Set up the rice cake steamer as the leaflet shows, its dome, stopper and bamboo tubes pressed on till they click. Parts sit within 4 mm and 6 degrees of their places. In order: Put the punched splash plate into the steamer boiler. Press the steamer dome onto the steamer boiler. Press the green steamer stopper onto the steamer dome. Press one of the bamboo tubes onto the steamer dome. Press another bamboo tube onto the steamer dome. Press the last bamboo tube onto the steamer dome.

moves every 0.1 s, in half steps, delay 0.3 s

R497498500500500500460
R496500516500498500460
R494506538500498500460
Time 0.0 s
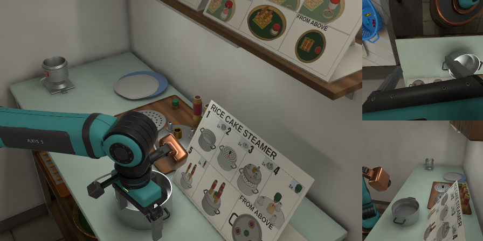C536 R475679403500600500432500573110

R493516572500494500468
R489524605500490500500
R488532629500486500500
R485534644501484499500
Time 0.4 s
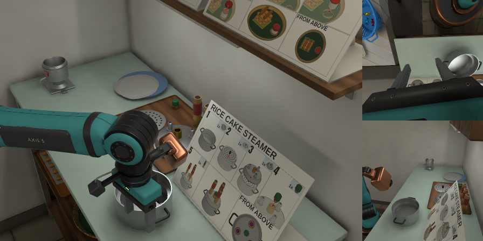C536 R474679406500600500431500573054

R485536650501482499500
R486536654501480499500
R487536652501480499500
R487536654502478499500
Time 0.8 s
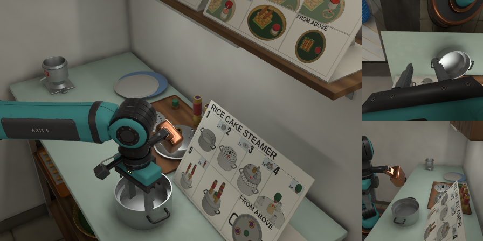C536 R473684425499600499427500568050

R487538652503478500500
R487538654503476500500
R487538653503474500500
R486536654502474499500
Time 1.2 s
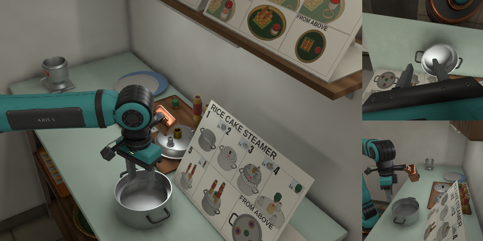C536 R472689445500600499421500561050

R485536653502474499500
R485536654502474499500
R487536654502474499500
R486538654503474501500
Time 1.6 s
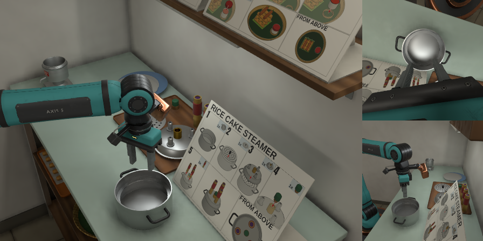C536 R470696471500600499412500548050

R488538654503476501500
R487538654503476501500
R487536654502476499500
R488538654502478499500
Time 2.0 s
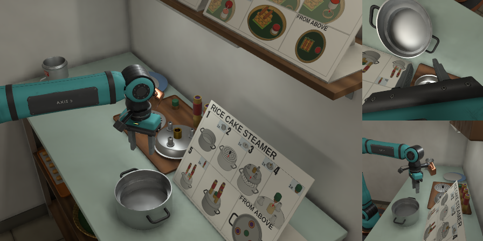C536 R469701492500600499407500538050

R487536652502480499500
R487538653502480499500
R488538653502482500500
R488538654502484500500
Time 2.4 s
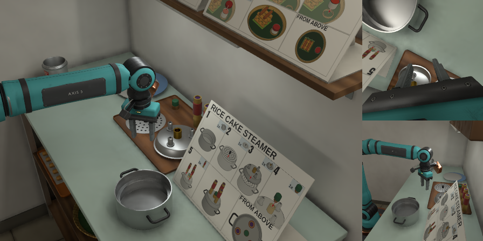C536 R467708518500600499403500524050

R488540653502488500500
R489540654502490500500
R488542651
R488544651
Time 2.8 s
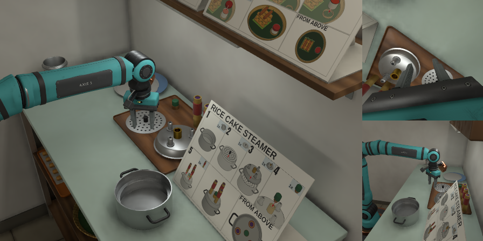C536 R465714541500600499401500515050

R489546640
R491546626
R492542600
R494536569
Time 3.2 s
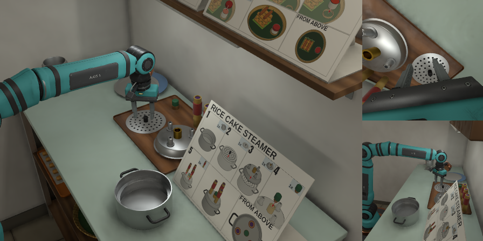C536 R463721564500600499401500512050

R497524541
R498514518
hold
hold
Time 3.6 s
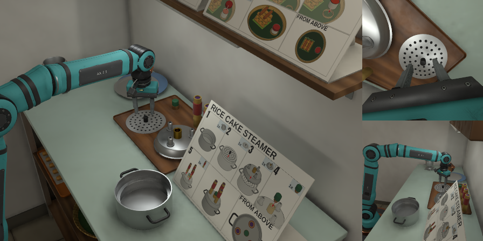C536 R462727579500600499401500512050

hold
hold
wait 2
R500494498
hold
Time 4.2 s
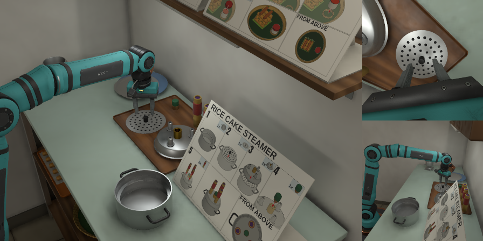C536 R462729581500600500401500512050

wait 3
R500518496500500502500
R504538496
R504550496
R504546498
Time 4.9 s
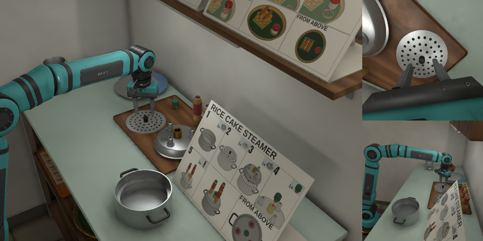C536 R462729581500600500401500512050

R500528498
hold
R498504498
R500500498502502500460
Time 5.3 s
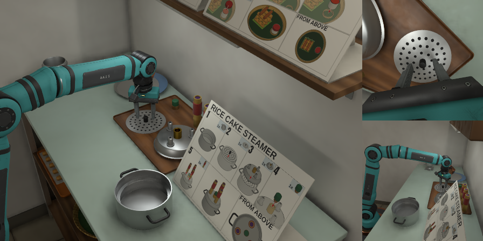C536 R463734581499600500401499512050

R500498498502502500460
R500498498500500500460
R500496498500500500475
hold
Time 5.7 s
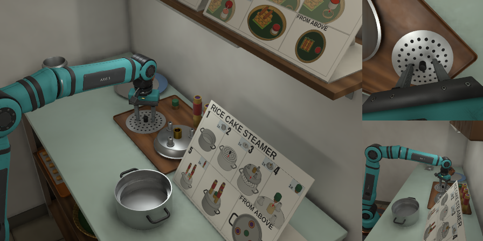C536 R463737580499600500401499512047

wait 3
R498472496
R499444490
R500408470
R501386445
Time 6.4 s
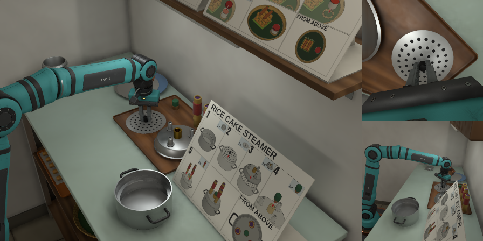C536 R463737580499600500401499512017

R504384415
R505394389
R506414368
R507432354
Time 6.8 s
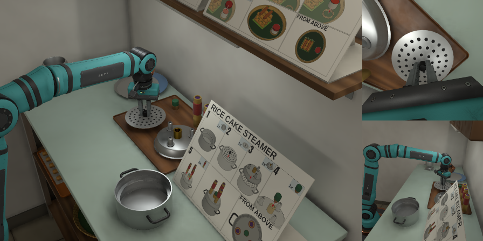C536 R463727577499600500401499512017

R508448346
R507462342
R507472338
R509482338
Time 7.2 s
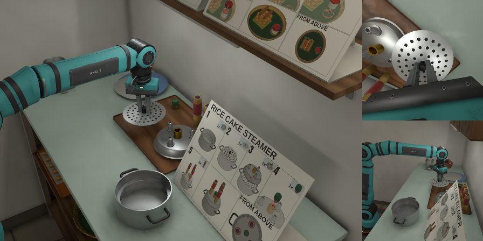C536 R464713560499600501401499512017

R509486338
R509488338
R507492336
R507494336
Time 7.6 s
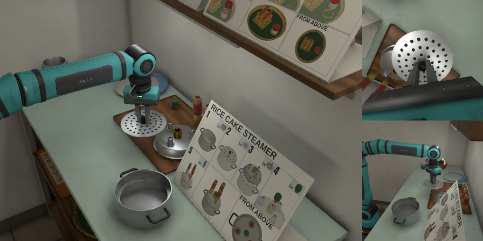C536 R465708539499600501401499512017

R507496336
R507500336
R507504338
R508510340
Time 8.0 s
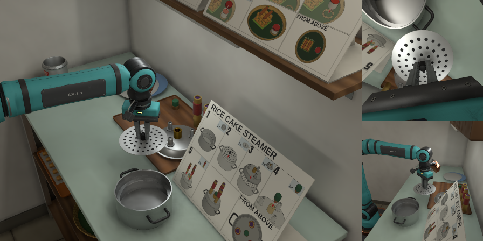C536 R467707514499600501401499512017

R507518354
R505526373
R503532407
R501532439
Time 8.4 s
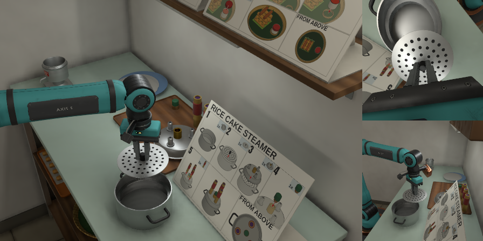C536 R468707487499600501401499512017

R498524468
hold
hold
hold
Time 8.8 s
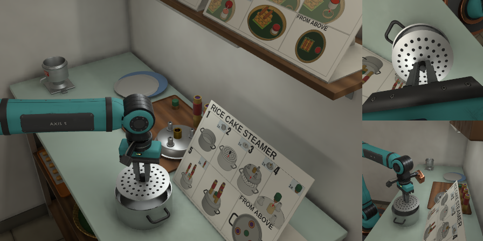C536 R469712470499600501401499513017

hold
hold
hold
hold
R496496502
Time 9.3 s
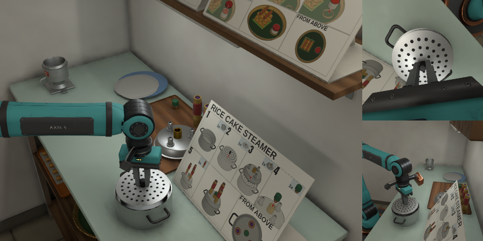C536 R469714468499600500401499513017

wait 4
R496510500
R496524500
R496540500
R496548500
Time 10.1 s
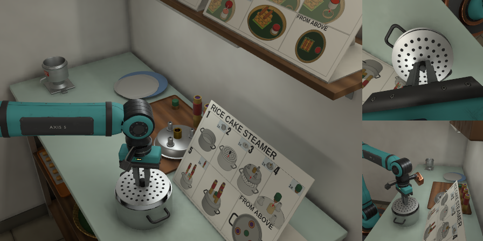C536 R469714469499600500401499513017

R498546500
R498540500
R498524500
R498512498
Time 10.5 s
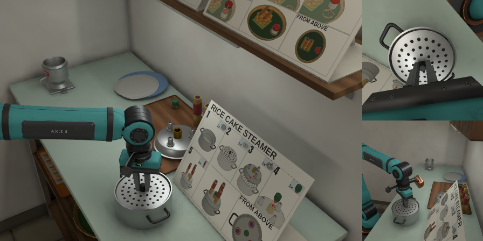C536 R469720469499600500401499513017

hold
hold
hold
hold
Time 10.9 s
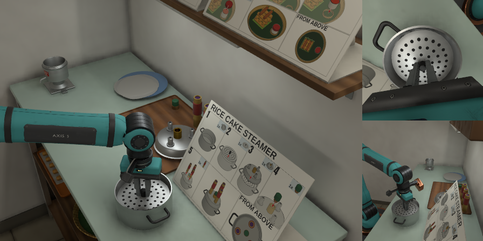C536 R469724469499600500401499513017

R496498500500500500533
hold
hold
R498498500
R498486500
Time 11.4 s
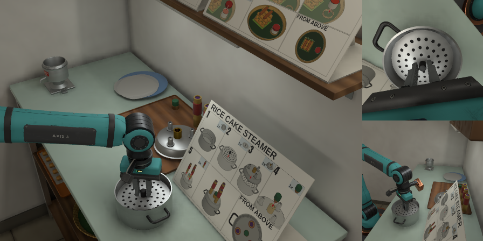C536 R469725469499600500401499512034

R498462500
R498436502
R501416508
R508412529
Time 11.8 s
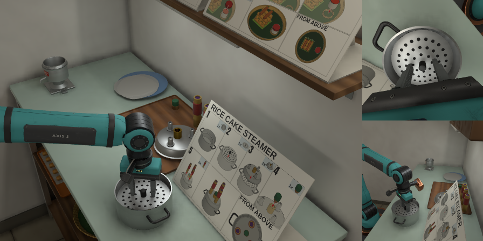C536 R469724469499600500401499512050

R520422562
R530442597
R539464624
R543482638
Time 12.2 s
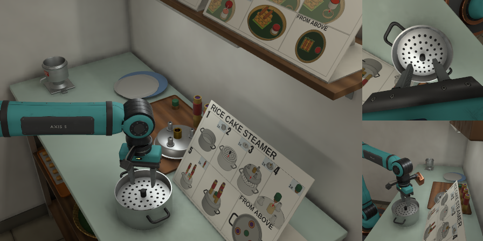C536 R470712471499600501401499512050

R544496646
R545504648
R545510648
R545514648
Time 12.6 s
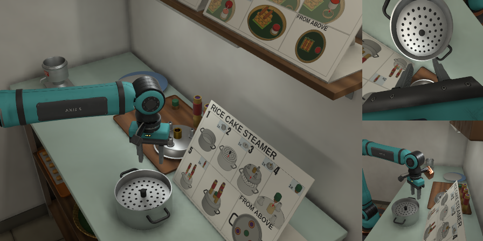C536 R476707489499600500401499513050

R545518648
R545522648
R545524646
R543526636
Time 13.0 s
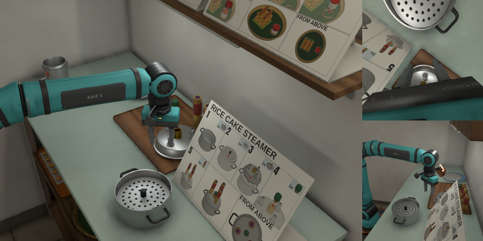C536 R483708511499600500401499513050

R538528622
R531528599
R521528570
R511522543
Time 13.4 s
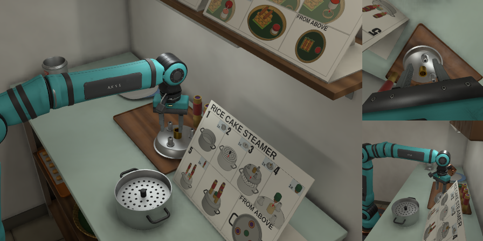C536 R490712533499600500401499513050

hold
hold
R498500502
hold
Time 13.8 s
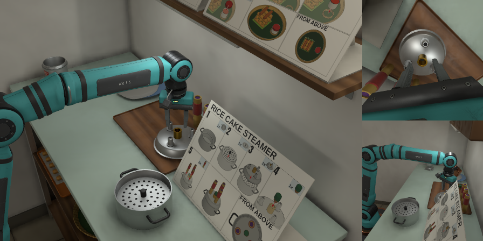C536 R494717543499600500401499513050

hold
R498514500
R498530500
R498548500
R500556500
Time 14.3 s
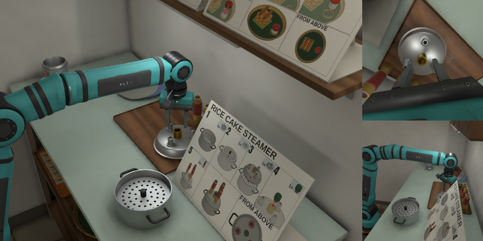C536 R494717544499600500401499512050

R498552498
R498540498
R498524498
hold
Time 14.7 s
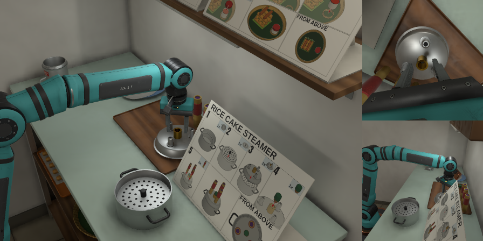C536 R494724544499600500401499512050

hold
R498498500500500498460
R498496500500500498460
R498496500500500500460
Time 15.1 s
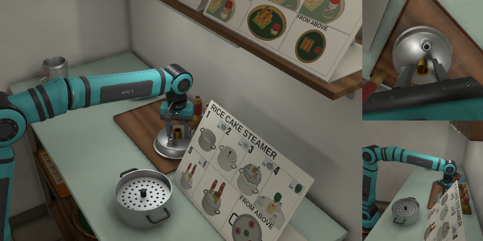C536 R494729544499600500401499512050

hold
hold
hold
hold
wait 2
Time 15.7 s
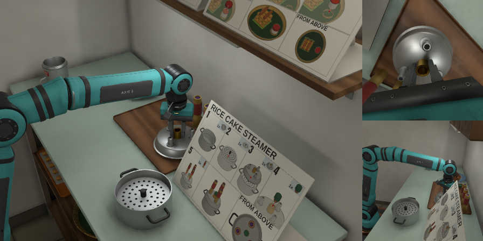C536 R494729544500600500401500513030

hold
R496472500
R494446499
R488406497
R479374491
R471356479
R465354462
R460366436
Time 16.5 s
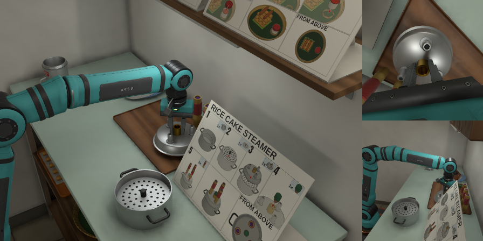C536 R494725544499600500401499512030

R455384413500498498500
R454410389500492498500
R454434371500484500500
R455462360500472500500
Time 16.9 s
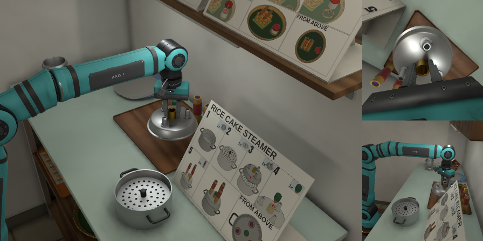C536 R489703540499600500401499512030

R457482353500462500500
R459500352498456500500
R458508352498452500500
R460516351498452500500
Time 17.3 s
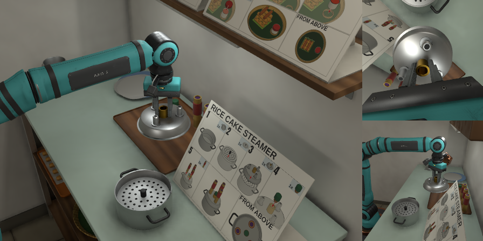C536 R483691522500600501400500506030

R460518352500456500500
R461524352500464500500
R463530356498474499500
R466542374
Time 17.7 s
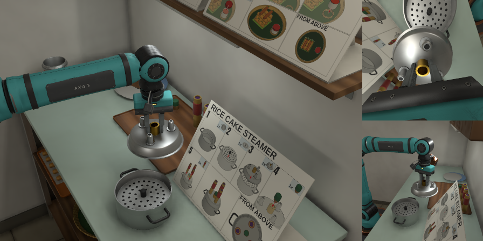C536 R477692500500600501402500482030

R473552397497492501500
R481552431
R490546460
R494530483
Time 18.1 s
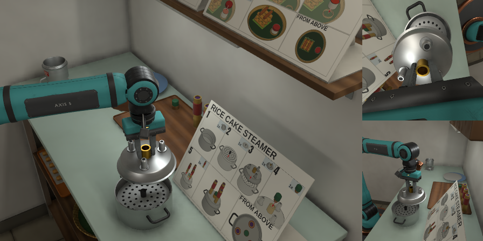C536 R472697478500600501406500466030

hold
hold
hold
hold
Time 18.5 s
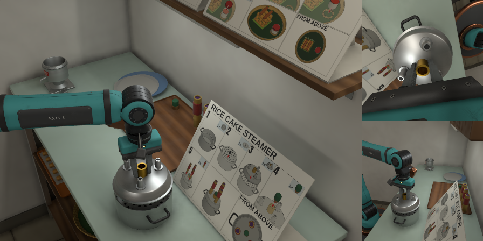C536 R470704469499600500407499464030

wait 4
R496496499
hold
hold
R497504501
R497512501
R497520501
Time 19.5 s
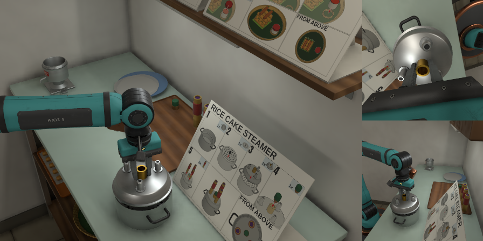C536 R469705469499600500407499464030

R496522499501502498500
R496522499
R496522499
R498522499
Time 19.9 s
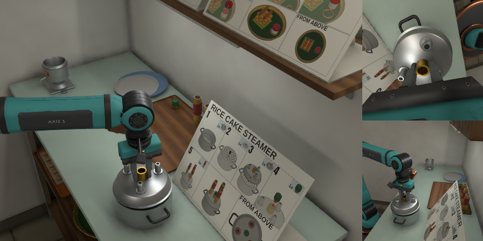C536 R469708469499600500407499464030

R496524499
hold
R496522499
R496522499
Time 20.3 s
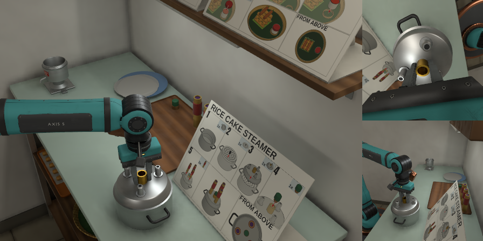C536 R469710469500600500406500465030

R496518499
R496518499500498500500
hold
hold
R496510499
R496502499
R496496499
R496490499
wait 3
R496492499500498500521
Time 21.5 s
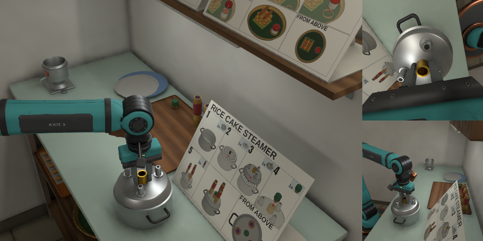C536 R469711469500600500406500465030

hold
hold
R497500501
R497494501
R496472500
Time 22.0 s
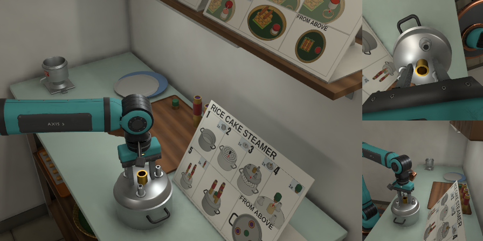C536 R469710469500600500406500465051

R498446499
R497418501
R500402506
R502408533
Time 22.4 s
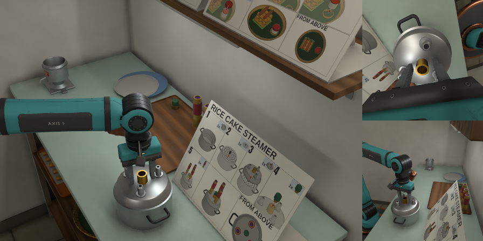C536 R469710469500600500406500465051

R508426563
R514456602
R518482631
R521504647
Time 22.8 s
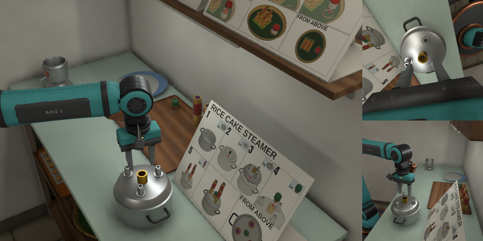C536 R470695471500600500406500465051

R522516656
R521524658
R522530658
R522534658
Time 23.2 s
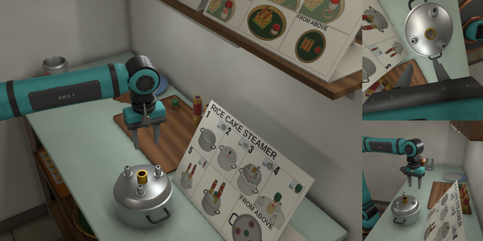C536 R473692490500600500406500465051

R522538656
R523540656
R522540656
R523540656
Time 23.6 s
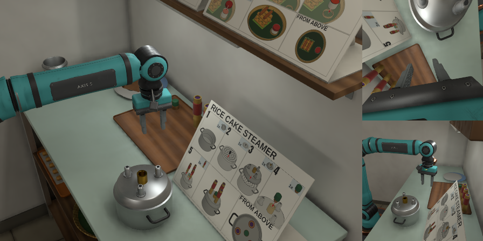C536 R477697513500600499406499465051

R522540656
R524540657
R524540657
R524540657
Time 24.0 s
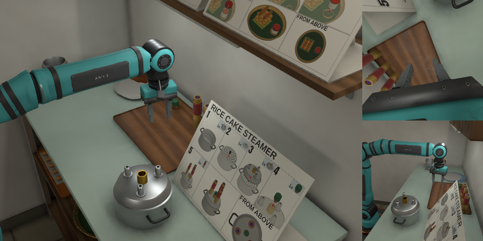C536 R480703537500600499406499465051

R522542656
R523542654
R523544654
R524546652
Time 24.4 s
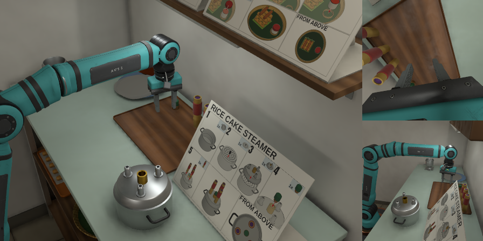C536 R484709561500600499406499465051

R523548650
R521548636
R517546620
R512540588
